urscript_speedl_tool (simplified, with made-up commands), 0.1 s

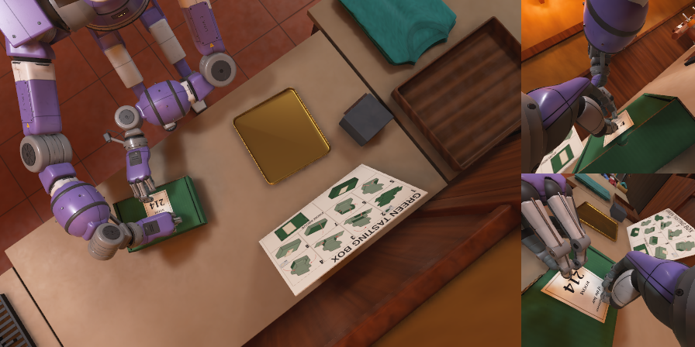R -278 1088 21, 0 100 0, 94 0 34, 8, tips 16 36 123, 23 59 124, 6 60 124, -10 41 61. L -329 1062 102, 22 72 -66, -13 69 71, 21, tips 15 -29 124, 24 -64 125, 6 -65 125, -10 -40 66. Base. Camera 1179, 0 99 15, 100 0 0

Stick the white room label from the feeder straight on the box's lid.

right: speedl(in_tool([0.000, 0.000, 0.000, 0.00, 0.00, 0.00]), a=5)
right: rq_move(217)
right: set_thumb([0.000, 0.000, 0.000])
right: set_index([0.000, 0.000, 0.000])
right: set_middle([0.000, 0.000, 0.000])
right: set_ring([0.000, 0.003, 0.013])
left: speedl(in_tool([0.000, 0.000, 0.000, 0.00, 0.00, 0.00]), a=5)
left: rq_move(199)
left: set_thumb([0.000, 0.000, 0.000])
left: set_index([0.000, 0.000, 0.000])
left: set_middle([0.000, 0.000, 0.000])
left: set_ring([0.000, 0.000, 0.000])
set_base([0.000, 0.000, 0.00])
